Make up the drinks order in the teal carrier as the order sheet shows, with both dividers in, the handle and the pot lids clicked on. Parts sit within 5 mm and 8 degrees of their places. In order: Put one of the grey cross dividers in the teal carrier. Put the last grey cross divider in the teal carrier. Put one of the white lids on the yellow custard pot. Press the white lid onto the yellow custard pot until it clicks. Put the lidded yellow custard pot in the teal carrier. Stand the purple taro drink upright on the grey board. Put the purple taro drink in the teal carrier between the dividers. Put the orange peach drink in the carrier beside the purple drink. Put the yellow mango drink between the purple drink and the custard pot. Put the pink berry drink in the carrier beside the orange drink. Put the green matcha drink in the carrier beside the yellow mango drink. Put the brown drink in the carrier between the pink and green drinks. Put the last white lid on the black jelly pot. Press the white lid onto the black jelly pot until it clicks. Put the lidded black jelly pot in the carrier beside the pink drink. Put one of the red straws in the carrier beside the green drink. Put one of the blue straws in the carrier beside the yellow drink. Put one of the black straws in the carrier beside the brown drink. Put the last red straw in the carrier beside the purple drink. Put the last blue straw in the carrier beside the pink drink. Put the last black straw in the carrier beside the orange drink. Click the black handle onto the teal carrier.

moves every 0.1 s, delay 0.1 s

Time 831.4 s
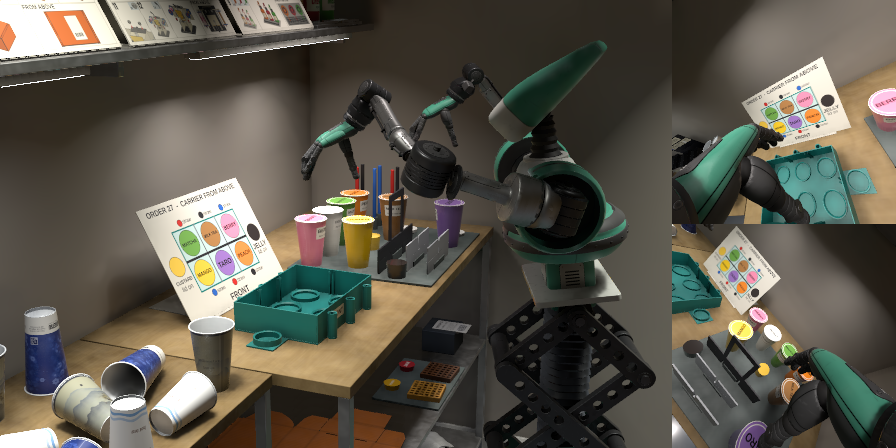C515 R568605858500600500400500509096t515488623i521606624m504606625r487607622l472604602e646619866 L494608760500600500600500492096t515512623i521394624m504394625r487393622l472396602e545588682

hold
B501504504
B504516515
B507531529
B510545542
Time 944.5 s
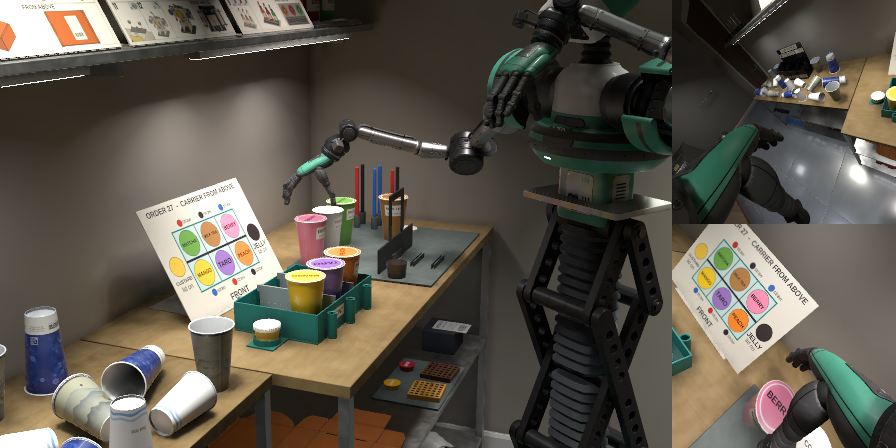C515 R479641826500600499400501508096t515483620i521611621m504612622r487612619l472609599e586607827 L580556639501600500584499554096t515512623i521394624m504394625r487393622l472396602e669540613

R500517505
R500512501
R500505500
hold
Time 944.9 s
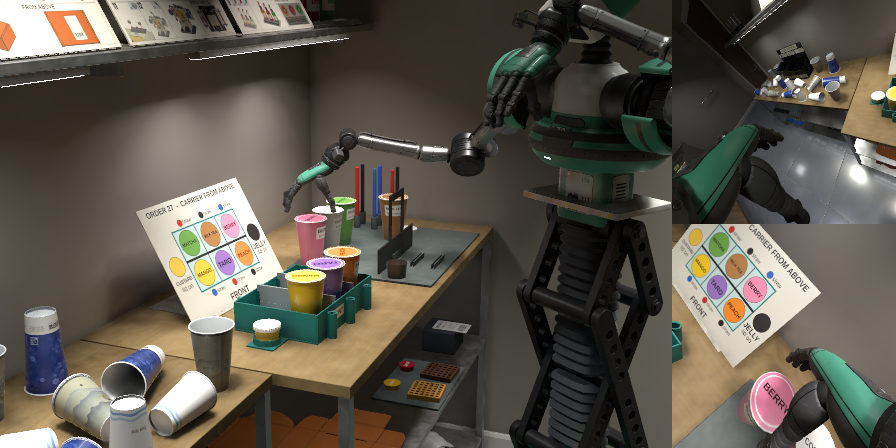C515 R479647828500600499400500508096t515483620i521611621m504612622r487612619l472609599e587608826 L580556639501600500584499554096t515512623i521394624m504394625r487393622l472396602e669540613

hold
hold
R501510500t500505503i500495503m500495503r500493502l500492505
R501520501t500511504i500490504m500489503r500488502l500488507
R501525501t500512503i500487503m500488502r500489502l500489506
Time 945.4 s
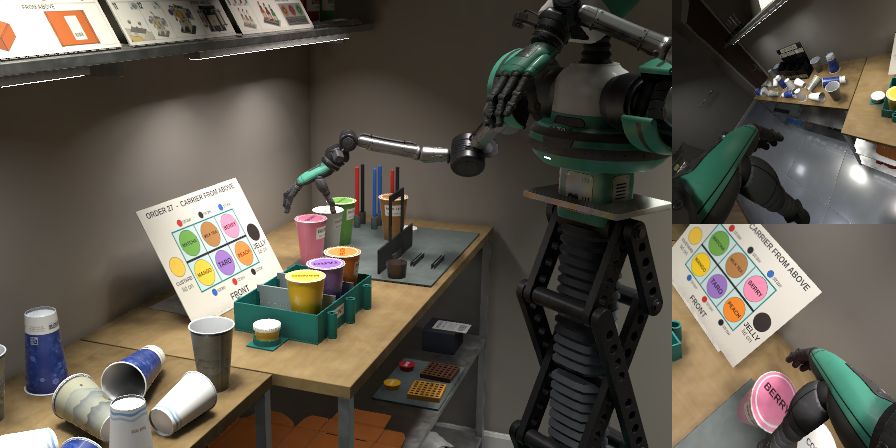C515 R480650828500600499400500508096t515485622i521609623m504609624r487608620l472605602e587609825 L580556639501600500584499554096t515512623i521394624m504394625r487393622l472396602e669540613

R500521500500501501500t500511502i500490502m500490501r500491501
R500513500i500491500m500489500r500489500
Rt500496499i500489500m500488500r500488500l500495502
Rt500489497i499500500m500498500r500496500l500494502
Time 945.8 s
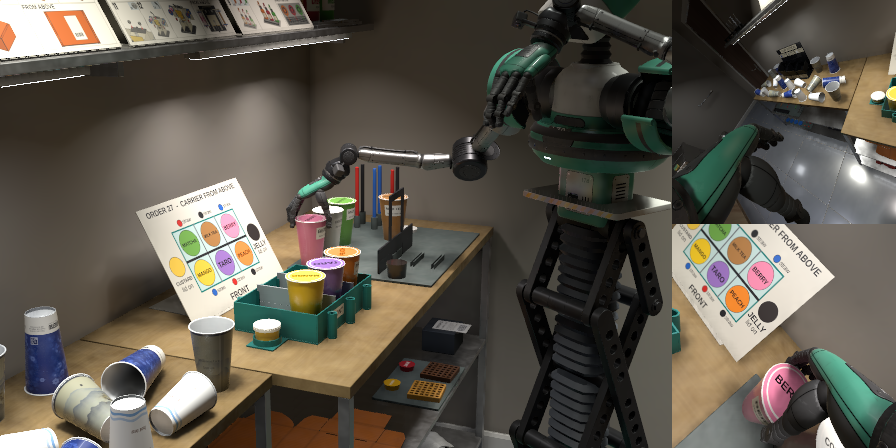C515 R480657828500600499400500509084t515495624i521595625m504594625r487593621l472596606e588610824 L580556639501600500584499554096t515512623i521394624m504394625r487393622l472396602e669540613

Rt500512501i499495501m500499500l500497501
Rt501535502i499483501m500493500
Rt502550498i499473500m500487499
Rt501542497i499473499m501486499
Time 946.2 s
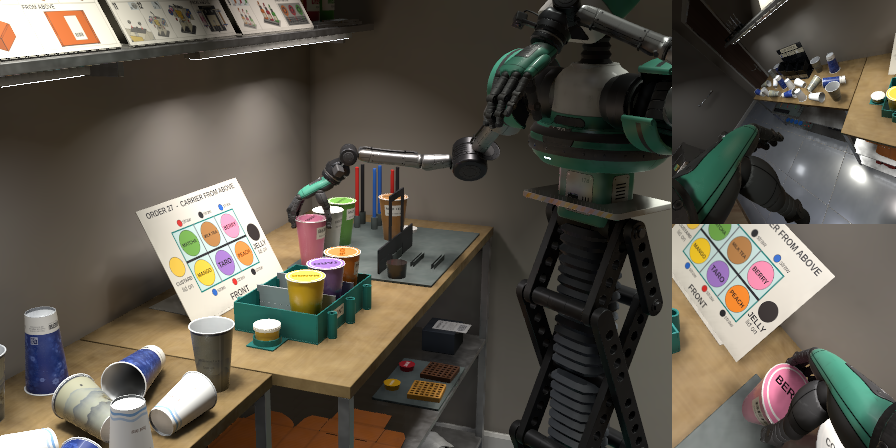C515 R479657828500600499400500509080t515498624i521592625m504593625r487591622l472592608e588610824 L579556639501600500584499554096t515512623i521394624m504394625r487393622l472396602e669540613

Rt502549495i499465495m501476496r500496500l500497501
Ri499464495r500490500l500491501
hold
R500499500t502550495i499467496r501494500
